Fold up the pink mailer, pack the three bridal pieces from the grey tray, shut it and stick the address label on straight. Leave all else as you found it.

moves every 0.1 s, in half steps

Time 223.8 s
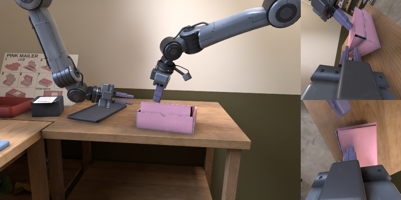C514 R508556473481594527526478594000e599472435 L484558481597518516487594470016e405464453

R496540489478502489500 L431482489499472506500
R498542491479502492500 L424478492498466508500
R499536496485502493500 L422478492500464510500
R498528498489502494500 L424482492500466508500
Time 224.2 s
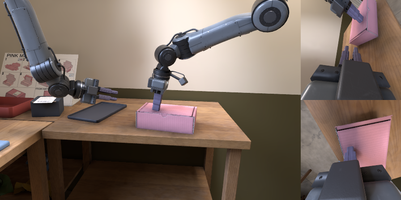C514 R508566472488599512527492596000e589476433 L466553479587525541489593466016e395456441

R500514498 L426488493500466508500e482478451
R500504500 L428494493500464508500
L428498493498464508500
L430502493498464508500
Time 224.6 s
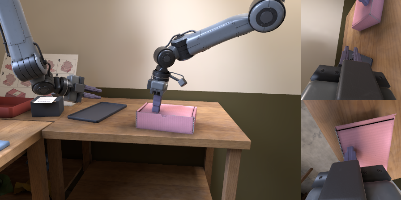C514 R508567471489599510527493596000e587476433 L449551477572531562493592462016e391451430

L429506495500464508500
L430510493500464510500
L429510495500464510500
L429510495500466510500
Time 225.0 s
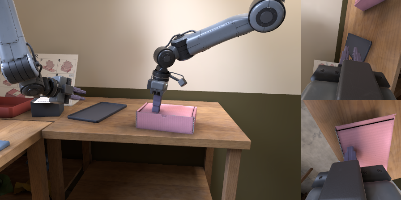C514 R508567471489599510527493596000e587476433 L433553476550536579496592461016e394451419

L429512495500466510500
L430512493500464508500
L430512493498464508500
L430510493498464510500
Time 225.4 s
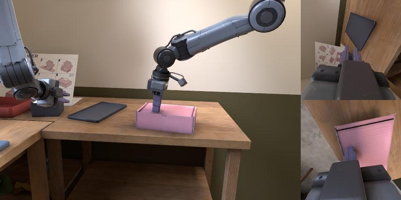C514 R508567471489599510527493596000e587476433 L417556475525539589501591459016e398452411

L428508493500464510500
L428512491500464510500
L427512495498464510500
L428516503498466508500
